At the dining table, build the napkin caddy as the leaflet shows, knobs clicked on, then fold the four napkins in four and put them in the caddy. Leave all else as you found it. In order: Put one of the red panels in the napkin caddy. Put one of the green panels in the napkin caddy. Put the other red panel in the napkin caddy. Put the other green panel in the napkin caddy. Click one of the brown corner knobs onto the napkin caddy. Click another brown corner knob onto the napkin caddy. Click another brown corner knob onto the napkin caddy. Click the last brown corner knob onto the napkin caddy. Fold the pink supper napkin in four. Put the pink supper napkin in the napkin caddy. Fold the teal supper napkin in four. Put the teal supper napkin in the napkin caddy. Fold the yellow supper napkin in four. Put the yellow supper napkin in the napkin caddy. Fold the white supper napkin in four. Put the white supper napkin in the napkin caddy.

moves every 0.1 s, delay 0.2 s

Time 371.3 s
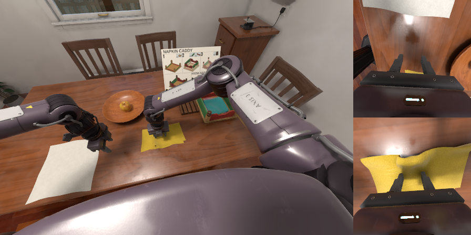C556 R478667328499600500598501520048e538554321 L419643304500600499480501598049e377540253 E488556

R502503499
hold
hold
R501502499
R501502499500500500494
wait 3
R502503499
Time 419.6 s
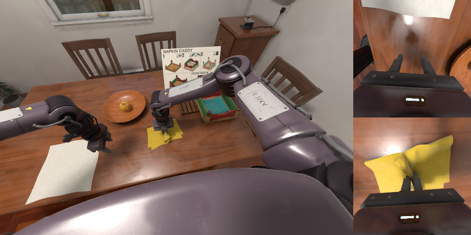C556 R484666334500600500597500525008e545554322 L419643303500600500479500598051e377541252 E488556

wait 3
R501499499
R501497499
R501493499
R501490499
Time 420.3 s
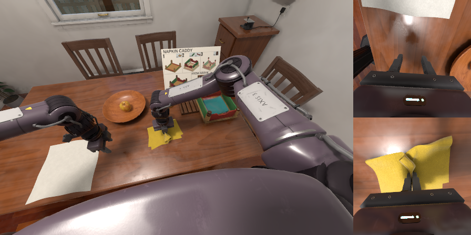C556 R484666334500600500597500525003e545554322 L419643303500600500479500598051e377541252 E488556

R501488500
R502488500
R502488500
R501488499
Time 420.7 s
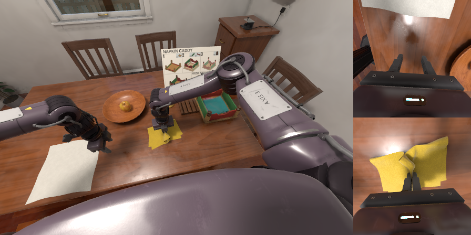C556 R484662334500600500597500525003e546551322 L419643303500600500479500598051e377541252 E488556

R500488499
R501489499
R501492499
R501495499
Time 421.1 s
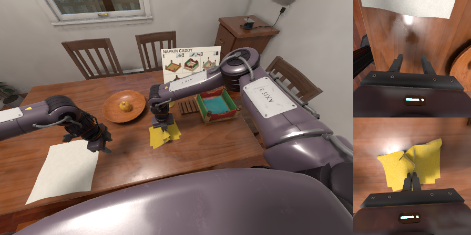C556 R484657334500600500597500525003e547549322 L419643303500600500479500598051e377541252 E488556

hold
hold
hold
R501497499
